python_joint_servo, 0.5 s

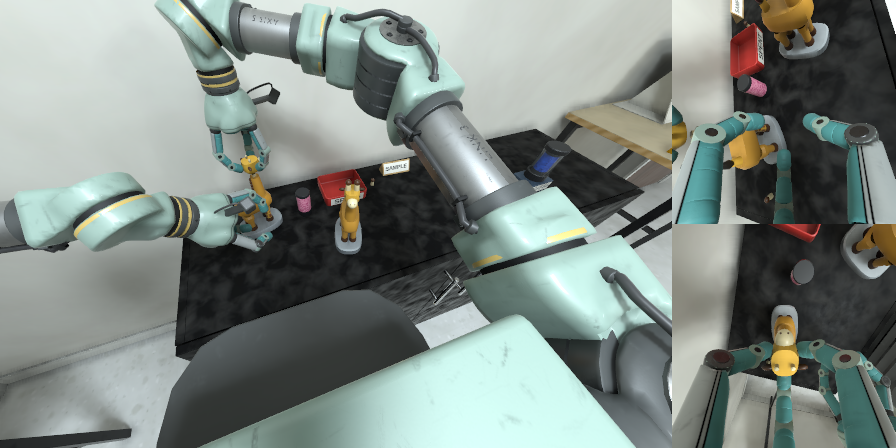R joints 106 3 -92 63 -116 119 32, 561 17 200, 1 -1 -100, -98 20 -1, 30, tips 0 -22 146, 20 12 147, -21 12 146. L joints 98 42 -99 135 -133 60 -77, 440 32 130, 36 -56 -75, -92 -33 -20, 50, tips 0 33 146, 29 -17 146, -28 -17 147. Torso joints 276. Base. Camera 99 -24 506, 60 -21 -78, -33 -95 0
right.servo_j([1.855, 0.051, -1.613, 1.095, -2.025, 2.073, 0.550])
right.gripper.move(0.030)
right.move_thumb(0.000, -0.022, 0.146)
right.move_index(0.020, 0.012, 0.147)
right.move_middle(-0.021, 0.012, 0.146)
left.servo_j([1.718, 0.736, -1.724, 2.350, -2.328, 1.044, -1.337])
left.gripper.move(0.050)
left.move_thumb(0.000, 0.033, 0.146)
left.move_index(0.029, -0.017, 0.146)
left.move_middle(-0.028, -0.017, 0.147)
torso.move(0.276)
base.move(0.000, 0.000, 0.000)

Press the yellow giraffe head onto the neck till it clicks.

right.servo_j([1.829, 0.053, -1.612, 1.109, -2.030, 2.056, 0.574])
right.gripper.move(0.015)
right.move_thumb(0.000, -0.011, 0.141)
right.move_index(0.006, 0.003, 0.140)
right.move_middle(-0.008, 0.004, 0.141)
left.move_middle(-0.029, -0.017, 0.147)
